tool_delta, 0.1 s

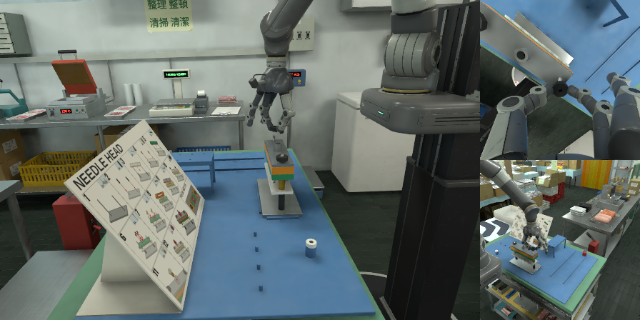R 104 239 943, -1 100 0, -58 -1 81, 25, tips 0 -25 175, 30 94 176, 0 23 178, -30 95 176. Base. Camera 458, -1 35 94, 100 3 0

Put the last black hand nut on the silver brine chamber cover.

R505499504499501500486t500507498i500500500m500489497r500500500 B500500500
